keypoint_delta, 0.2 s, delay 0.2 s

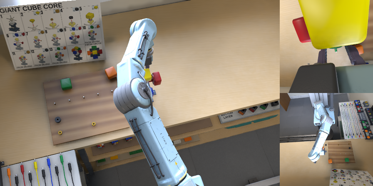R 97 1182 614, 12 91 -40, -96 1 -26, 41. Base. Camera 1336, 6 92 40, 100 -6 0

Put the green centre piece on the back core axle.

R500501500510498501490499496 B500500500
